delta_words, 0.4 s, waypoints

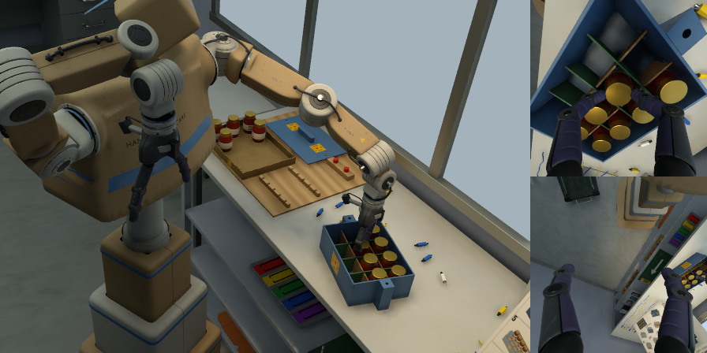R -145 711 886, 0 100 0, 54 0 84, 126, tips 0 -74 146, 0 74 147. L 360 1137 1248, 0 100 0, 50 0 87, 34, tips 0 25 146, 0 -25 146. Base. Camera 1222, 4 59 80, 100 -7 0

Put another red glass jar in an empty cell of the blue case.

R right 0 L down 3 close 15t500487497i500519494 B500500500
